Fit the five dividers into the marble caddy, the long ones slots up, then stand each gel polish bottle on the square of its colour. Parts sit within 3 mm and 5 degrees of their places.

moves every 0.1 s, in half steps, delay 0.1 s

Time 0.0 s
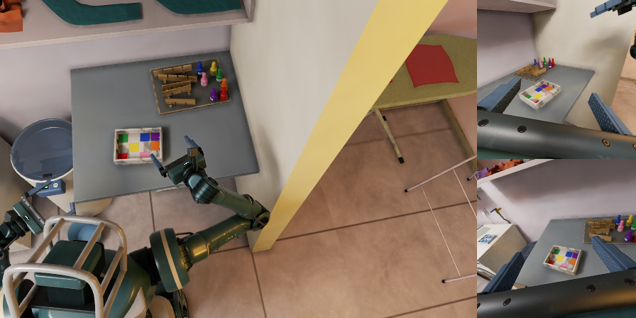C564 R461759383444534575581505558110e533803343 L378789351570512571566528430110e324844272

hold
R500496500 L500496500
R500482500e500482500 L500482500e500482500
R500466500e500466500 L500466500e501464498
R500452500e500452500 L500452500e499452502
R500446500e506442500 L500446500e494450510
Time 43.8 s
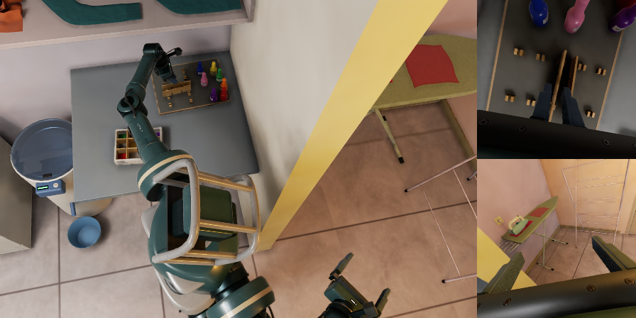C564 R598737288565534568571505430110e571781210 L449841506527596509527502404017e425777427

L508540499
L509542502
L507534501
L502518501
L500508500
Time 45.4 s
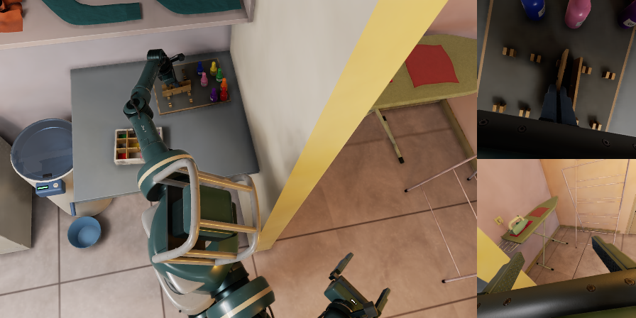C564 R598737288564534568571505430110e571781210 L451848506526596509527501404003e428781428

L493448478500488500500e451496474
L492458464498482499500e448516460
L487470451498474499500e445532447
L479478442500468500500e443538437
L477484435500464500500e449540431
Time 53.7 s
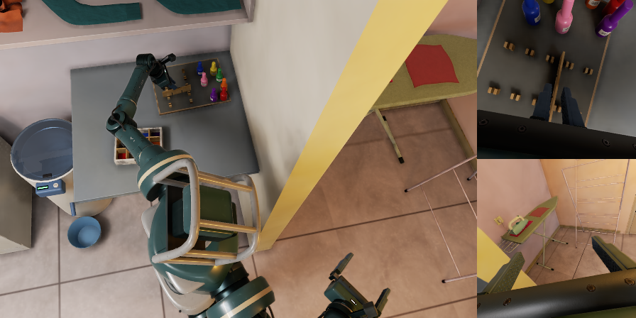C564 R598737288564534568571505430110e571781210 L449841498538591515534501406017e415787416

hold
L504516501
L511532502
L513542503
L511538502
L507528501
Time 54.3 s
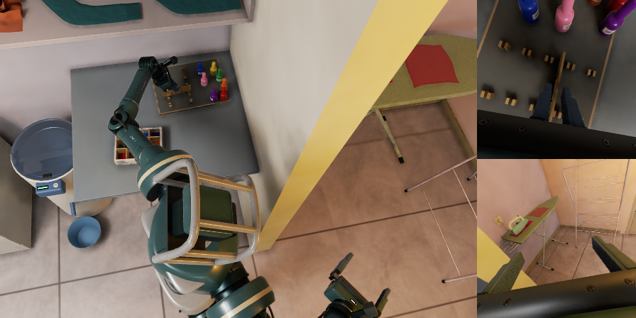C564 R598737288565534568571505430110e571781210 L451846499538591515535501406017e416789417

L504516501
hold
hold
hold
L500500500500500500483
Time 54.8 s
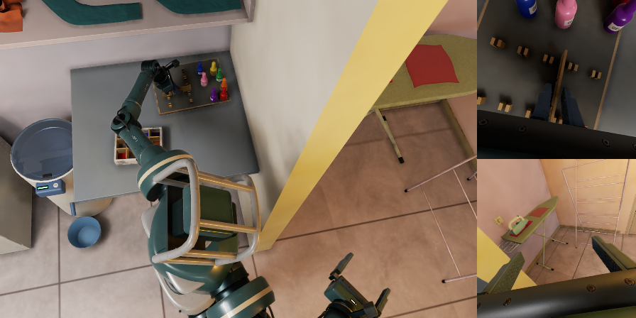C564 R598737288565534568571505430110e571781210 L452850499538591515534501406017e418790417

hold
hold
hold
L500490500
L500474500
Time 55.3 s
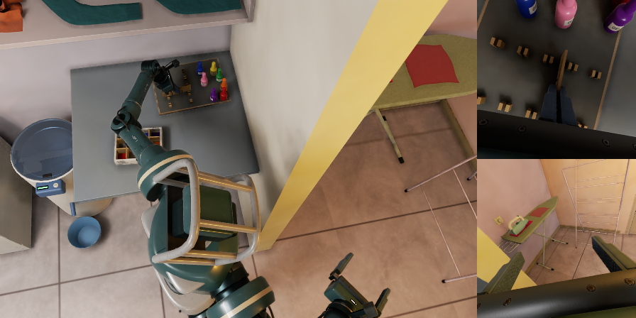C564 R598737288565534568571505430110e571781210 L452850499538591515534501406003e418790417

L497458497500498500500
L492448488500492500500e475494483
L487450470498484499500e463508463
L476462452498474499500
L466472439500466500500
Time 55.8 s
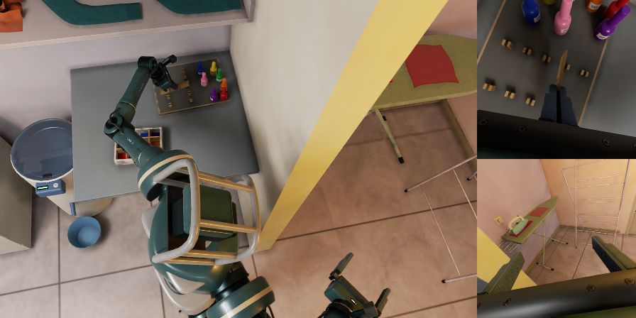C564 R598737288565534568571505430110e571781210 L450839495537591519542501409003e413789413

L463480433499462502500
L464488432499462502500
L464492432500462500500
L464494432500462500500
L464496432498462499500
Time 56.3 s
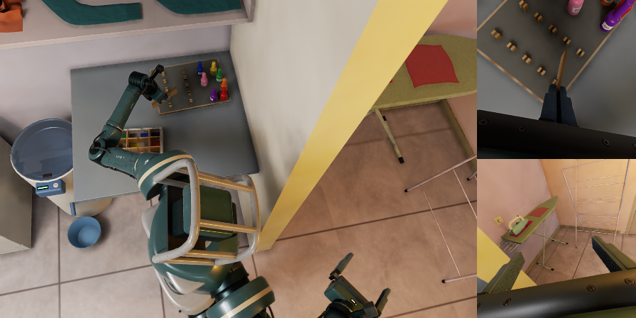C564 R598737288565534568571505430110e571781210 L441834478529590532570503429003e401795393

L466498433498462499500e489524421
L466500433500462500500
L466502430500462500500
L463502430500462500500e514532420
L464502429497462500500e526542422
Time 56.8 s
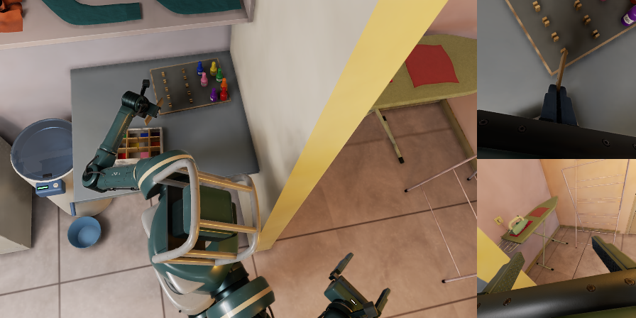C564 R598737288565534568571505430110e571781210 L432834460517590540590502457003e398801371

L466502430498462499500e525532423
L466504430500462500500e519518421
L463506430500462500500e520510419
L464506432500464500500e525508423
L467508437500466500500
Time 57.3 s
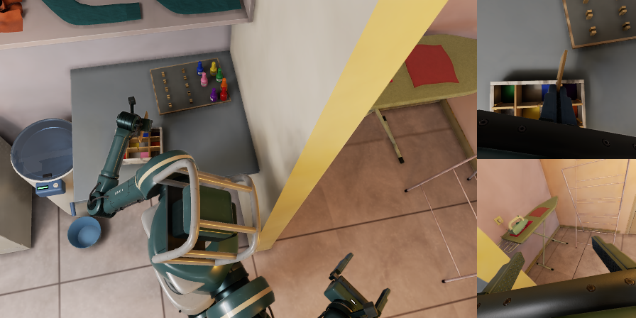C564 R598737288565534568571505430110e571781210 L423834443504589544599502487003e403808350

L474510445499472502500
L480510462499480502500
L489510477500488500500
L494508489500494500500
L498506496
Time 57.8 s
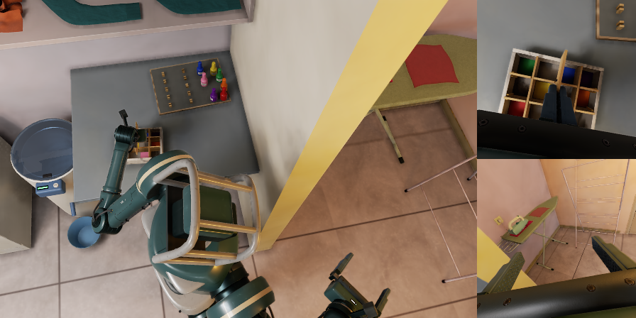C564 R598737288565534568571505430110e571781210 L417836431494589545600502509003e409809336

L500504500498498499500
hold
hold
hold
L501506498
L501512498
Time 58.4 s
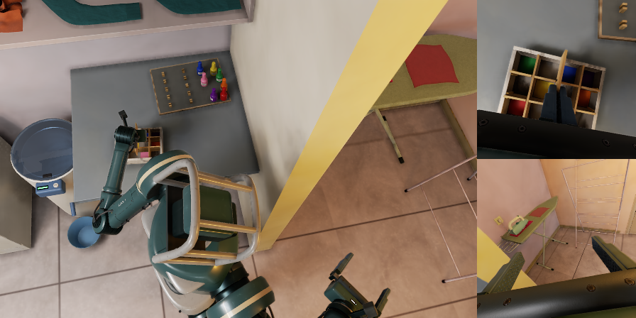C564 R598737288565534568571505430110e571781210 L417837431494590544599501511003e410809336

L501514498
L500514500
L500518500
L500522500
L501528498
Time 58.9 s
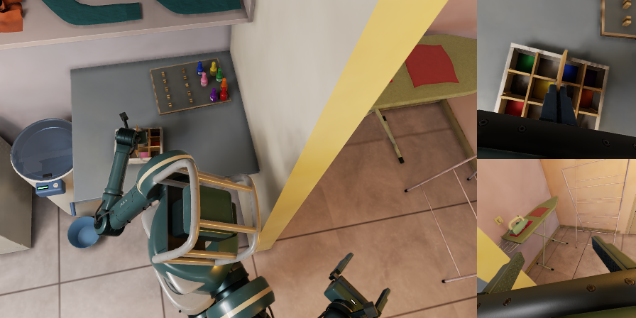C564 R598737288565534568571505430110e571781210 L417839431494590544599501511003e411810335

L500530500
L500526497498500499500
hold
L500504500
hold
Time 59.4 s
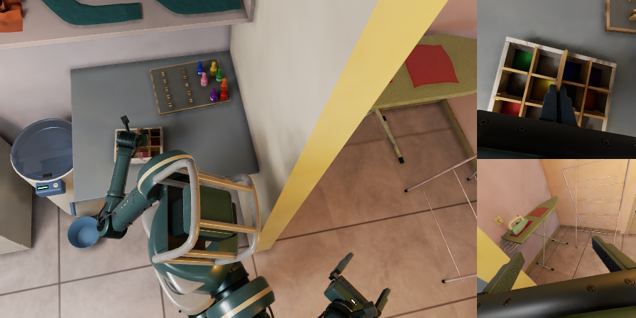C564 R598737288564534568571505430110e571781210 L417845431494589545599501510003e413811333

L500504500
L500510500
L500518500
L500524500
L500524500500502500500
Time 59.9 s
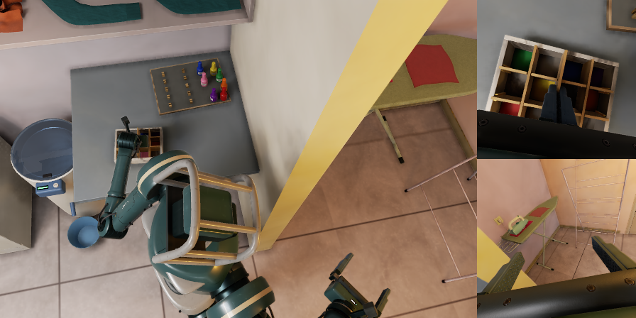C564 R598737288565534568571505430110e571781210 L417847431494589545599501510003e414811333

L500518500
L500510500
hold
L500504500
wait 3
L500504500500500500529
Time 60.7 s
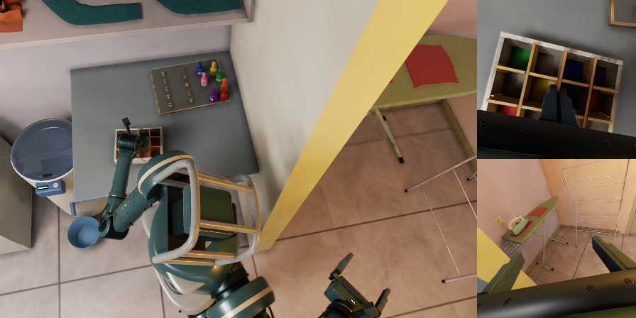C564 R598737288564534568571505430110e571781210 L417849431495589544600501509003e414812333

hold
hold
hold
hold
hold
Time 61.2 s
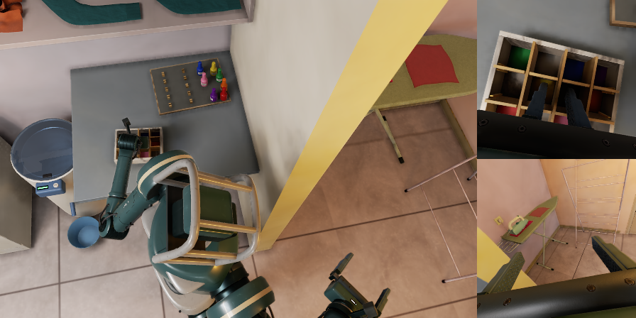C564 R598737288565534568571505430110e571781210 L417849431495589544600501509032e414812333

L500490500
L500472500
L505448510501502498500
L516426524501508498500
L533422545504516498500
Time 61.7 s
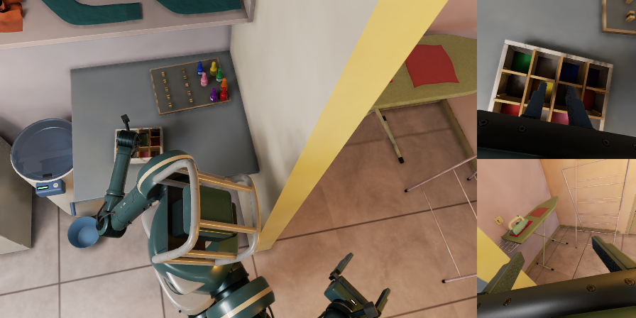C564 R598737288565534568571505430110e571781210 L418842432496589545600501508032e412811334

L550430568507522498500
L562450584511526496500
L569464592511530496500
L570476593510532495500
L569482595511532496500
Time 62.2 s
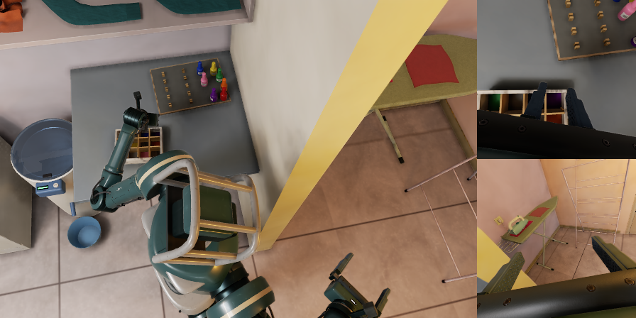C564 R598737288564534568571505430110e571781210 L433828451508586551599499486032e404810356

L570488596512532495500
L573492596512532495500
L573494596512532495500
L572496594512532495500
L572498594512532495500
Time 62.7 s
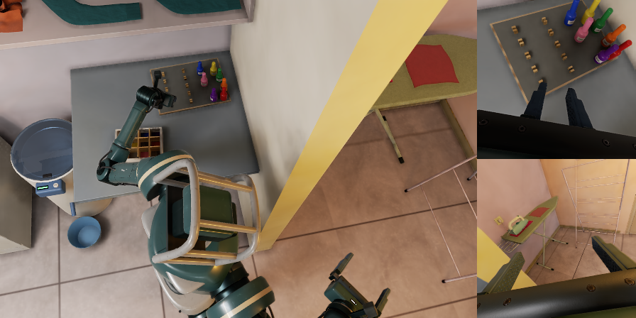C564 R598737288564534568571505430110e571781210 L449826473525581553592498461032e406808381

L572500594512532495500
L573500593512532495500
L574502594512532495500e545478585
L570504587512530495500
L563506579511526494500
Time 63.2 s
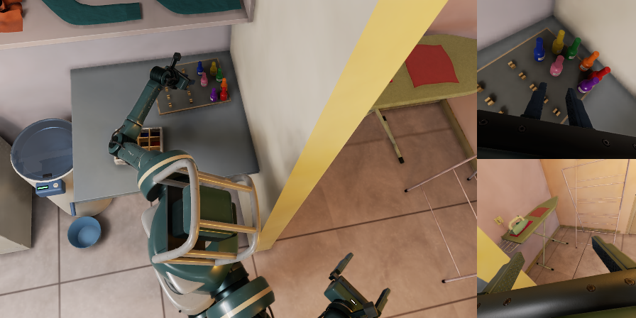C564 R598737288564534569571505430110e571781210 L470826500545574550575500434032e414803403

L547510562508520497500
L531512543507514498500
L518512521504508498500
hold
L502502501
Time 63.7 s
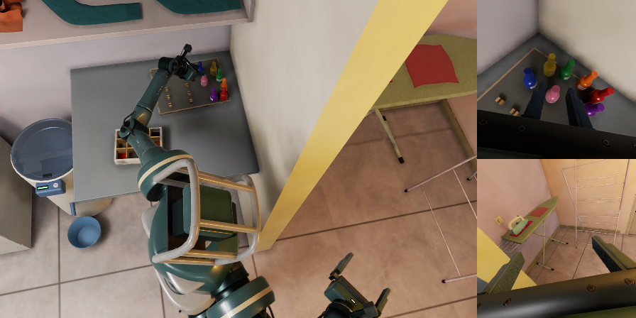C564 R598737288564534568571505430110e571781210 L479828512553570547565502424032e424798416

hold
L500502500
L502508501
L507518504
L512530508500502500500
L515542510
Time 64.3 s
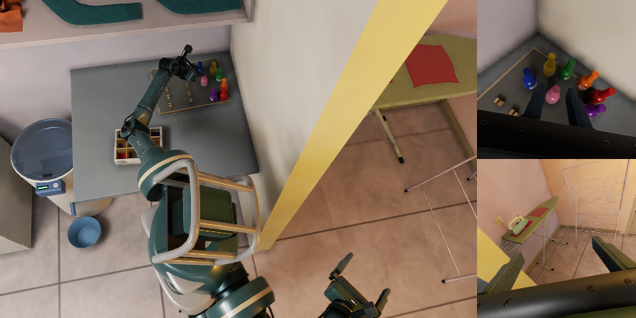C564 R598737288565534568571505430110e571781210 L480829512553570547565502424032e424799416

L515544510
L512536508
L508524507
hold
hold
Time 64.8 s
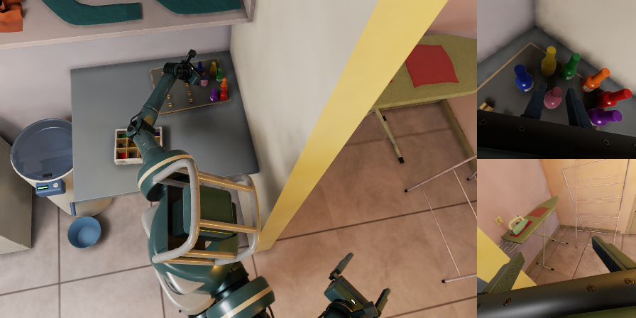C564 R598737288565534568571505430110e571781210 L483839514554570547564502423032e429801418

hold
L500500500500500500480
hold
hold
hold
hold
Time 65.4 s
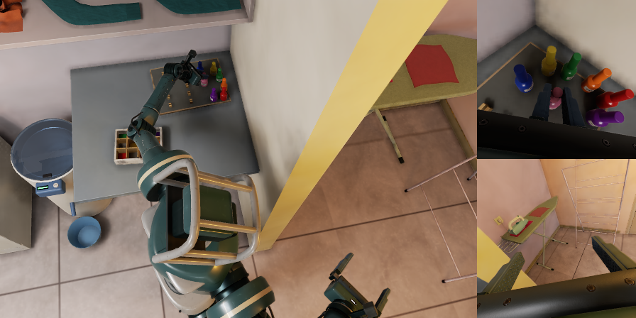C564 R598737288565534568571505430110e571781210 L483839514553570547564502423017e429801418

hold
L500498500500500500494
L500484500
L497466497
L491450486500498500500
L481444470500496500500e465498480
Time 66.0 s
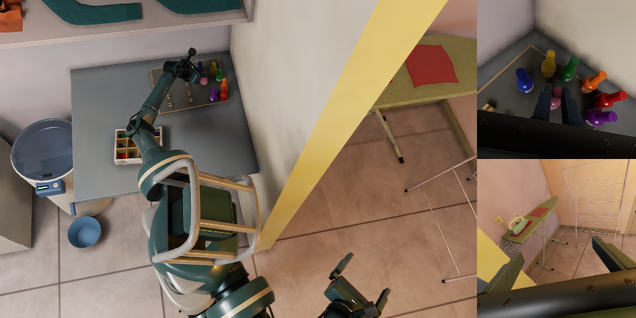C564 R598737288565534568571505430110e571781210 L483835514553571547564502423016e428800418

L466454444500494500500e452514455
L452468421500492500500e441526430
L444478409500490500500e442530415
L441484406500488500500
L440492405498488499500
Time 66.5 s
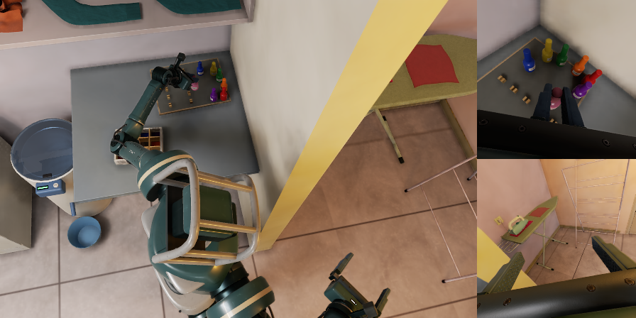C564 R598737288565534568571505430110e571781210 L472825496550570551570502428016e415803405

L440496405498488499500
L441498403500488500500
L444498403499488502500
L441500403499490502500
L441502403498490499500
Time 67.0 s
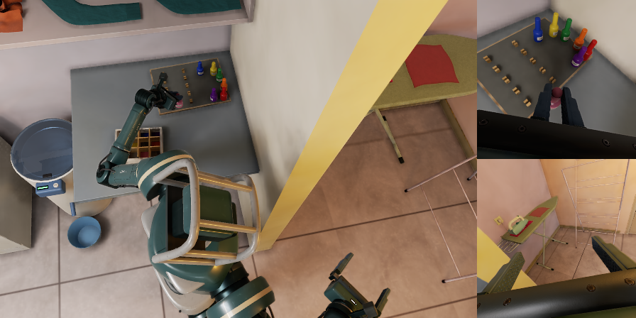C564 R598737288565534568571505430110e571781210 L457823472544570556577502437016e406809378

L441504403498488499500
L444502403498488499500
L444504403500488500500
L443504405501490498500e527490375
L440506402501490498500e553502379
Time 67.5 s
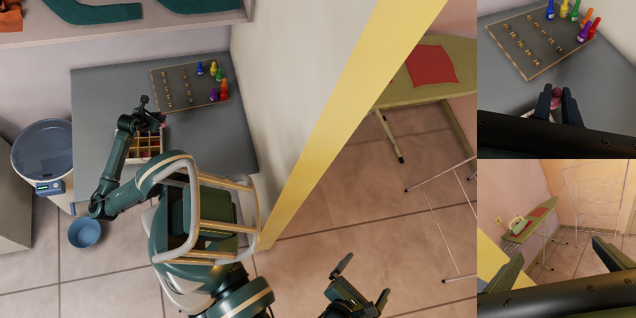C564 R598737288565534568571505430110e571781210 L442823447538570560584502445016e405808347

L444506403498490499500
L447510406498488499500e539458385
L449510416500490500500e534444394
L460512436500492500500
L475512459
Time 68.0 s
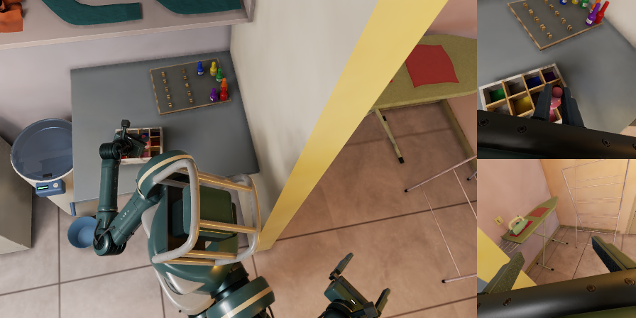C564 R598737288565534568571505430110e571781210 L427825424533570564588501453016e415801317

L489510480500498500500
hold
hold
hold
L500514503e496496499
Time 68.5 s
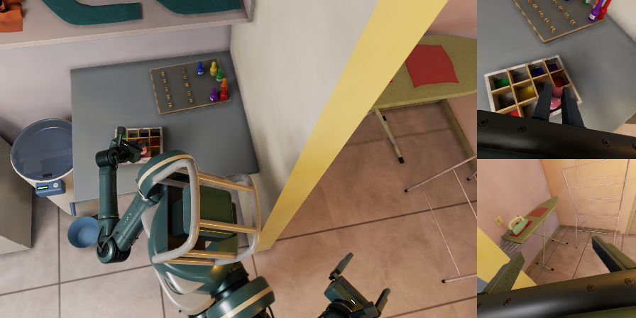C564 R598737288565534568571505430110e571781210 L425826420532570564589502454016e420799311

L500530503e497496497
L500546500e501498496
L500554500498498499500e501496496
L498544499e501498498
L500530500500500500500e503502500
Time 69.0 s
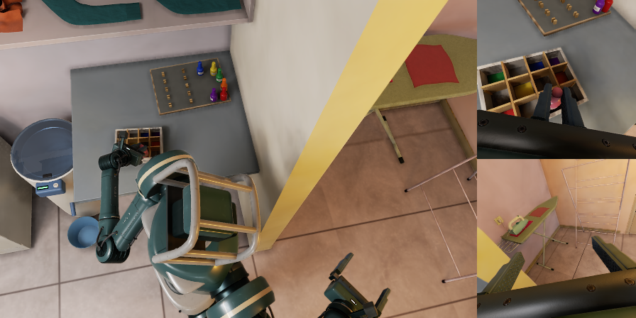C564 R598737288564534568571505430110e571781210 L425835420532570564589501455016e420798311

L501516498
hold
hold
hold
L500502500498500499516
hold
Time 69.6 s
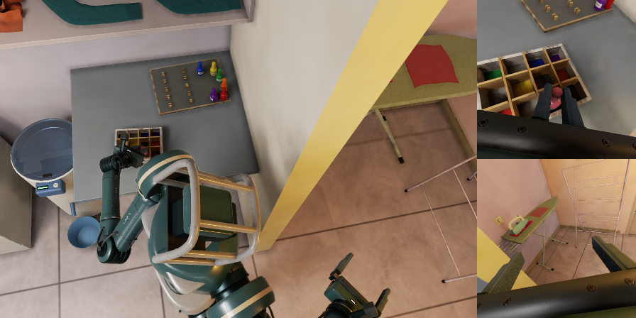C564 R598737288565534568571505430110e571781210 L425838420532569565589501455016e420799311

hold
L500500500
L500490500
L500472500e498496499
L511452512e492502509
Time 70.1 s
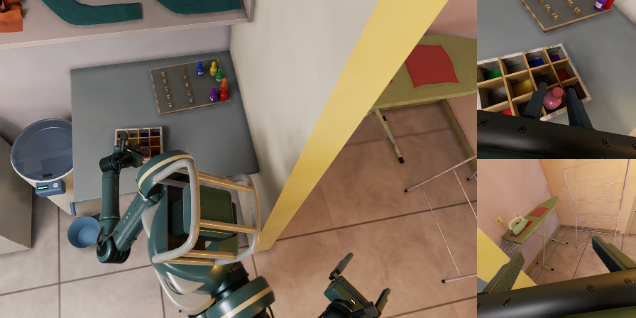C564 R598737288565534568571505430110e571781210 L425838420532570564589500455032e420799311

L531440532502502501500e475508529
L552444556502506501500e466530558
L569462573500506500500e462548586
L579480585501506498500e466554606
L582490588501506498500e472552617
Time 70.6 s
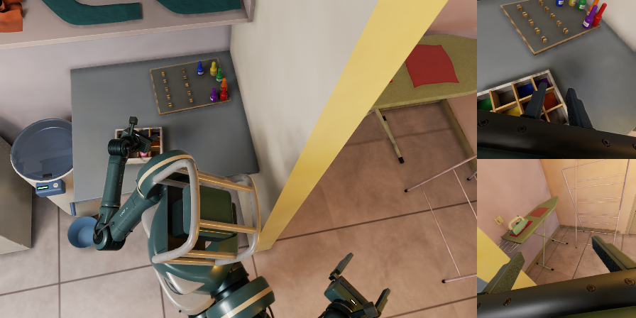C564 R598737288565534568571505430110e571781210 L437825432534569564588501452032e414804322

L581496587501506498500e487548621
L581498587500506500500e497544625
L580498588502508501500e496526626
L581498587503508500500e500516622
L581498587501506498500
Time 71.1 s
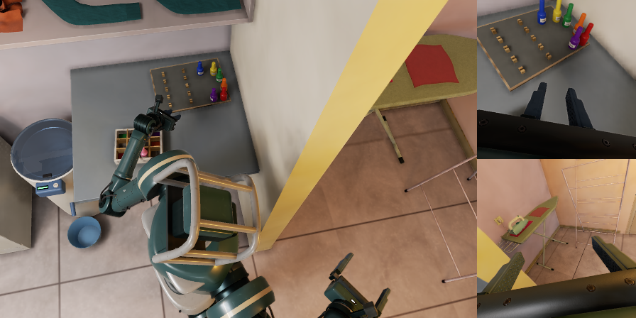C564 R598737288564534568571505430110e571781210 L458824455538568562584502446032e410815353

L581500587501506498500
L579500585501506498500
L582500585501508498500
L581502584
L578506584500506500500
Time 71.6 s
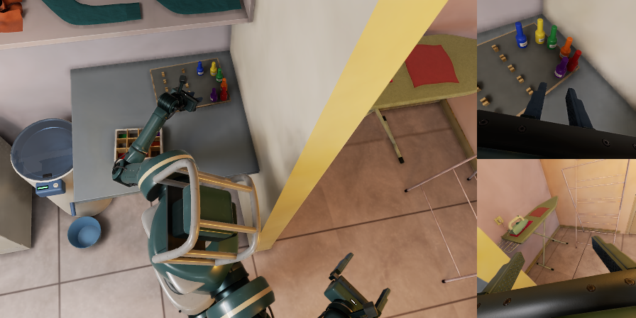C564 R598737288564534568571505430110e571781210 L479824477542567561581502442032e417817384

L564512569501506498500
L546516548
L526518525
L511510509500502500500
hold
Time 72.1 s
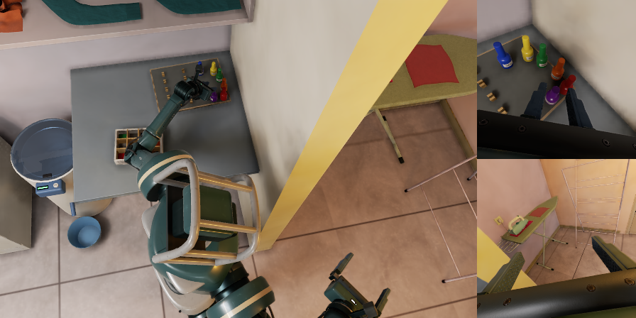C564 R598737288565534568571505430110e571781210 L492828491544567560580502439032e426815400

hold
hold
L504512501
L508524507
L511538512
L514544515
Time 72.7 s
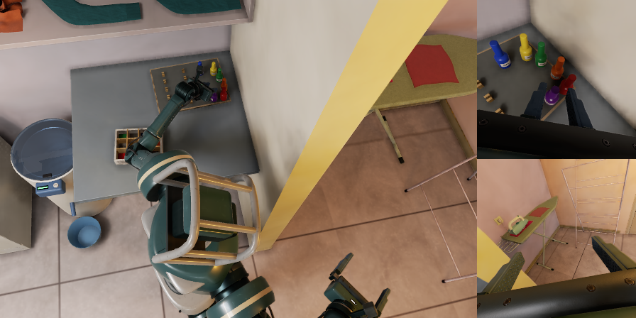C564 R598737288565534568571505430110e571781210 L493830491544567560579502439032e427815400

L511540512500502500500
L508530509
L503516505
hold
hold
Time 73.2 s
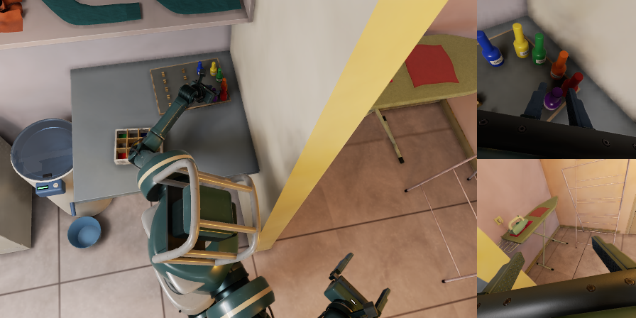C564 R598737288565534568571505430110e571781210 L495838494545567559578502438032e429816401

hold
L500500500500500500480
hold
hold
hold
hold
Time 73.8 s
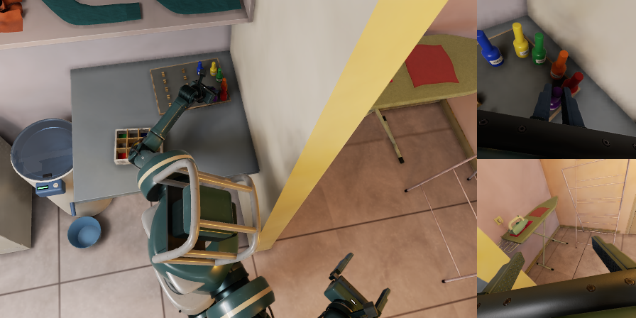C564 R598737288565534568571505430110e571781210 L495838494545567559578502438017e429816401

hold
L500492500500500500494
L500474500
L492454493
L479440482e483492495
L457444465
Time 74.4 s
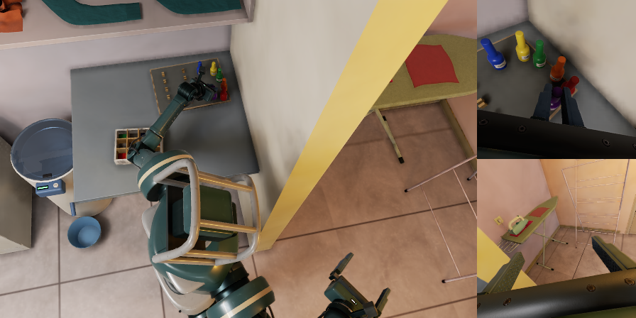C564 R599737288565534568571505430110e571781210 L494832493545567559579502438016e428815401

L434456445500502500500
L417472430
L413484426
L411492425500502500500
L411498425
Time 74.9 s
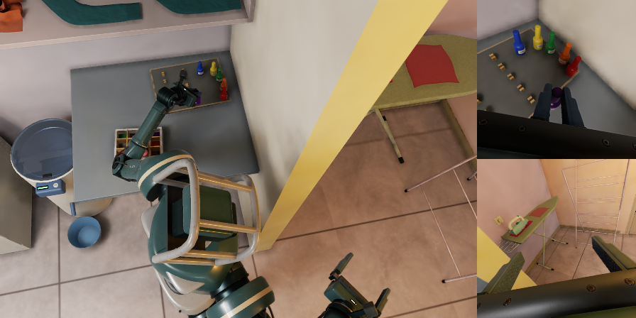C564 R598737288565534568571505430110e571781210 L478823480545567559578502438016e417815388

L411500425500502500500
L411500425
L411502425500502500500
L411504425
L413506429498502499500
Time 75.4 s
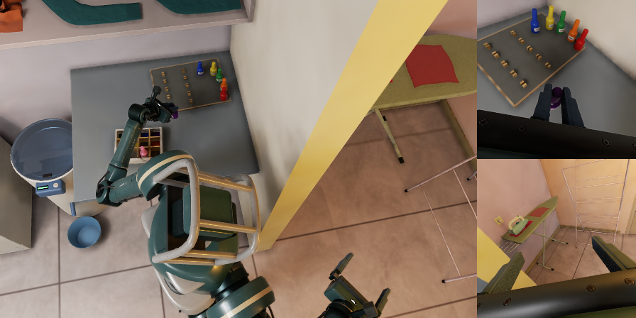C564 R598737288565534568571505430110e571781210 L453823459546567558577502436016e407813362

L416510429
L428512440500502500500
L450516459
L473514479
L489508491
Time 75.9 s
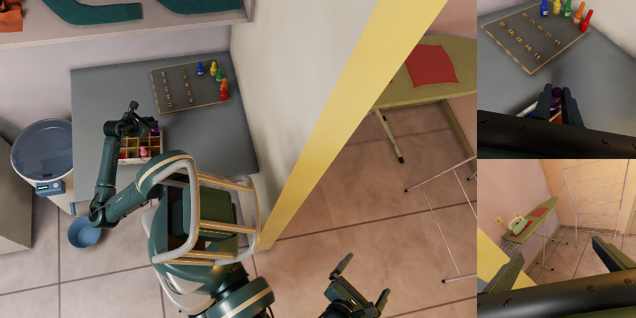C564 R598737288565534568571505430110e571781210 L435826444547567557576501435016e406808341

L497502497
hold
hold
L500514500
L501530498
L501546498
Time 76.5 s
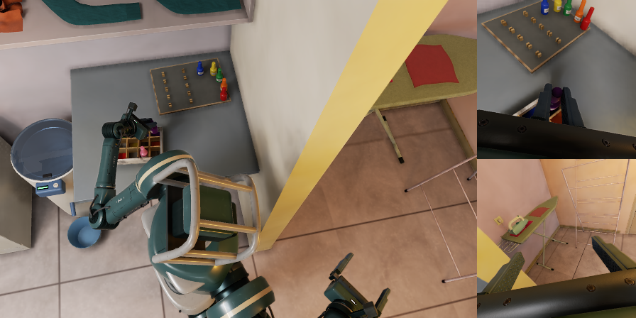C564 R598737288565534568571505430110e571781210 L434827444547568557576501435016e407808339

L502554501500502500500
L500546500
L500530500
L500514500
L500504500
